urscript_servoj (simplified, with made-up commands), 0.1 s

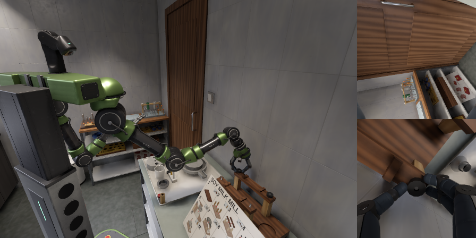R joints 47 40 74 -23 -81 -145, 496 -729 174, 0 1 -100, -9 100 1, 27, tips 0 -23 144, 12 20 146, -12 22 146. L joints -18 5 127 -2 -101 -2, 598 57 251, 90 -28 -33, -30 14 -94, 126, tips 0 103 127, 12 -102 129, -12 -102 129. Torso joints 618. Base. Camera -381 -787 805, 83 43 -36, 46 -89 -1
right: servoj([0.8205, 0.6973, 1.2869, -0.4101, -1.4202, -2.5334])
right: rq_move(201)
right: set_thumb([0.000, -0.023, 0.144])
right: set_index([0.012, 0.020, 0.146])
right: set_middle([-0.012, 0.022, 0.146])
left: servoj([-0.3109, 0.0942, 2.2105, -0.0286, -1.7633, -0.0312])
left: rq_move(0)
left: set_thumb([0.000, 0.103, 0.127])
left: set_index([0.012, -0.102, 0.129])
left: set_middle([-0.012, -0.102, 0.129])
set_torso([0.618])
set_base([0.000, 0.000, 0.0000])

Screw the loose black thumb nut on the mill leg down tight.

right: servoj([0.8593, 0.6609, 1.3515, -0.1634, -1.3310, -2.9118])
right: rq_move(221)
right: set_thumb([0.000, -0.013, 0.141])
right: set_index([0.012, 0.009, 0.143])
right: set_middle([-0.012, 0.012, 0.143])
set_base([0.000, 0.000, 0.0005])
